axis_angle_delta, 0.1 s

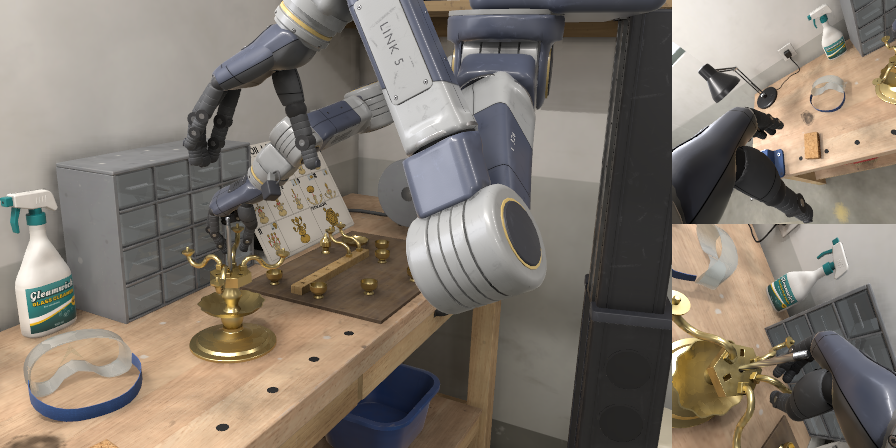R 539 -11 175, 10 -29 -95, 97 23 3, 16, tips 14 31 125, 23 61 126, 6 62 126, -10 42 57, -22 41 51. L 322 374 413, 0 0 -100, -100 0 0, 96, tips 15 12 123, 21 -106 124, 4 -106 125, -13 -107 122, -28 -104 102. Base. Camera 47 1016 536, 27 -92 -28, -96 -28 0

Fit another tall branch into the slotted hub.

right position: -0.1 0.4 1.2; rotation: 0.98 -0.17 0.04 0.1; gripper: 1.9; thumb: 0.1 -0.1 0.0; index: 0.0 0.2 0.0; middle: 0.0 0.2 0.0; ring: 0.0 -0.2 0.5; little: 0.1 -0.2 0.3
left position: 0.0 0.0 0.0; rotation: 0.65 -0.67 -0.35 0.1
base: 0.0 0.0 0.0
